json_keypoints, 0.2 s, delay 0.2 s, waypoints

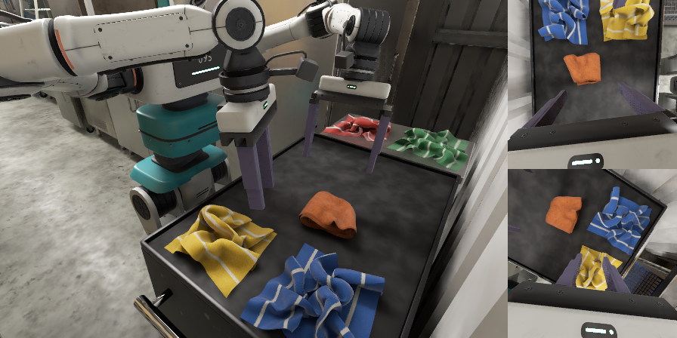R 504 -222 1096, 12 7 -99, 34 -94 -3, 50. L 548 -8 1079, 3 -24 -97, -99 -14 0, 127. Base. Camera 732 -537 1382, -52 67 -53, 79 62 0
{"right": {"points": [489.5, -230.6, 1215.4, 491.5, -189.2, 1097.4, 515.6, -255.2, 1095.6]}, "left": {"points": [544.7, 20.3, 1196.0, 475.6, -18.6, 1079.7, 621.2, 2.2, 1079.2]}, "base": [0.0, 0.0, 0.000]}

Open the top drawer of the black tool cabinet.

{"right": {"points": [479.5, -239.1, 1214.6, 486.0, -196.1, 1097.4, 501.3, -264.7, 1094.2]}, "left": {"points": [554.9, 4.3, 1191.5, 485.5, -33.4, 1075.0, 631.3, -14.3, 1074.7]}, "base": [0.0, -0.1, 0.000]}
